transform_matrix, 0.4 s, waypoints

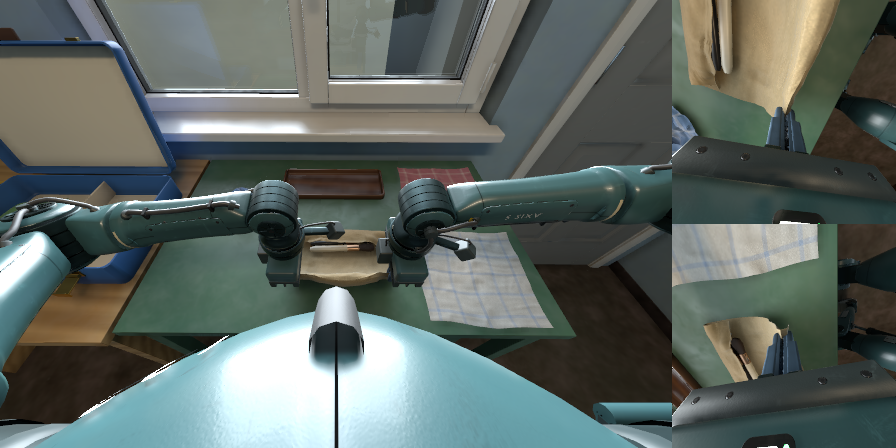R 340 -115 834, 8 0 -100, -100 0 -8, 2. L 343 86 829, 8 2 -100, -100 0 -8, 2. Base. Head 0 50. Camera 107 0 1267, 65 0 -76, 0 -100 0
right matrix: 0.001 -0.997 0.079 0.340 -1.000 0.000 0.004 -0.115 -0.004 -0.079 -0.997 0.834; gripper: 0.002
left matrix: 0.002 -0.997 0.077 0.343 -1.000 -0.001 0.015 0.086 -0.015 -0.077 -0.997 0.829; gripper: 0.002
base: 0.000 0.000 0.000
head: 0.001 0.869

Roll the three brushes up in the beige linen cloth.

right matrix: 0.001 -0.995 0.096 0.389 -1.000 0.000 0.004 -0.115 -0.004 -0.096 -0.995 0.877; gripper: 0.003
left matrix: 0.001 -0.996 0.088 0.392 -1.000 0.000 0.014 0.084 -0.014 -0.088 -0.996 0.874; gripper: 0.003
